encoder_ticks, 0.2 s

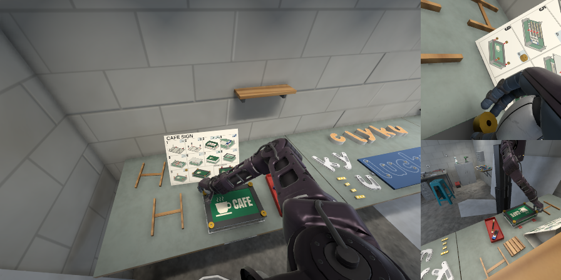R joints 67 44 -125 88 1 -26 99, 476 -192 897, 0 0 -100, 95 31 0, 27, tips 13 19 105, 20 60 106, 5 59 105, -8 34 55, -18 33 49. Torso joints 879. Base. Head -28 42. Camera 125 -42 1607, 66 -34 -67, -47 -89 0
2814,2545,621,3046,2063,1752,3178,27,13,19,105,20,60,106,5,59,105,-8,34,55,-18,33,49,879,0,0,2048,1732,2526

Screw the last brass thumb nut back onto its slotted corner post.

2834,2539,596,2939,1965,2040,3056,26,13,22,105,20,57,106,5,57,105,-9,34,55,-18,33,50,879,0,0,2048,1733,2526
